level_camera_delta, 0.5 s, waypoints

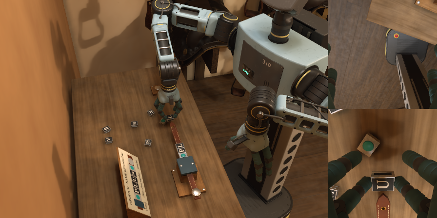R 6 1001 1007, 0 100 0, 98 0 22, 44, tips 19 -30 131, 19 30 131, -19 21 134, -19 -20 134. L 232 802 613, 0 100 0, -54 0 84, 112, tips 19 66 131, 19 -66 131, -19 -66 131, -19 66 131. Base. Camera 1071, -1 70 72, 100 1 0

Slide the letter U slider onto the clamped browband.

R503501483500500500499t500500500i500500500m500489498r500511497 L500500500500500500500 B500500500
